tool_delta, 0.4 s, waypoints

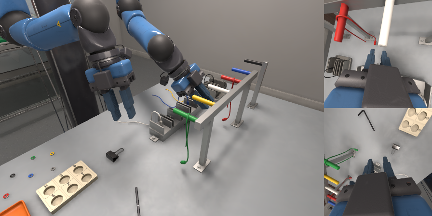R -99 269 374, 22 95 -21, -96 24 12, 30. L 139 324 506, 65 75 -14, -60 39 -70, 21. Base. Camera 424, -1 56 83, 100 1 0

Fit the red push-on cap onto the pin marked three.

R465507513506504449500 L500500500 B500500500
